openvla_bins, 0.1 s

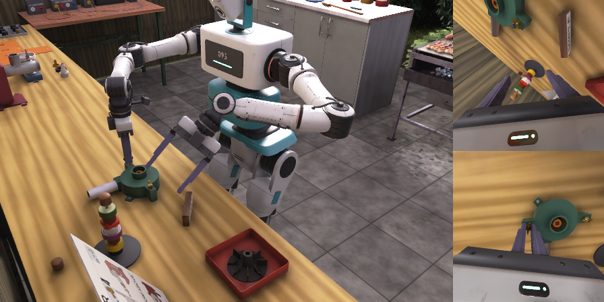R -335 23 1317, 0 85 53, 35 50 -79, 13. L -169 71 1069, -64 77 9, 77 63 12, 99. Base. Camera 792, 0 -85 -53

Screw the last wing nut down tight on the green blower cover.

128 129 129 128 128 128 0 128 128 128 128 128 128 198 128 128 128
